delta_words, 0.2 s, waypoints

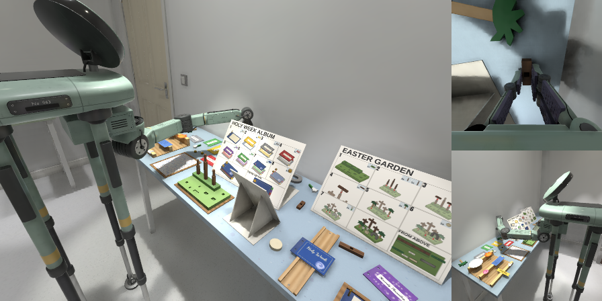R 151 611 1143, 8 99 -11, 80 0 60, 16. Base. Camera 1439, 1 46 89, 100 -2 0

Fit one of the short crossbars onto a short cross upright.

R left 1 up 29 away 1 close 16 B500500500
